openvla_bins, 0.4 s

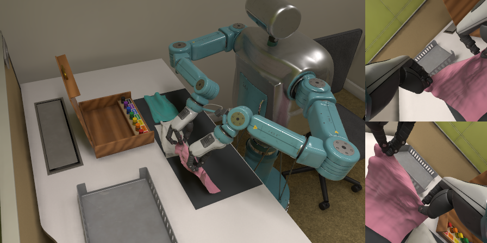R -8 76 1150, -4 79 62, -86 28 -42, 7, tips 15 32 124, 18 46 124, 4 62 124. L 50 142 1019, -8 74 67, 93 -19 32, 0, tips 12 -46 121, 21 -48 124, 4 -54 124. Base. Camera 955, 5 -76 -65

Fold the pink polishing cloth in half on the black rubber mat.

122 122 113 128 128 128 0 128 128 128 128 128 128 128 128 128 123 118 113 128 128 128 0 128 128 128 128 128 128 128 128 128 128 128 128
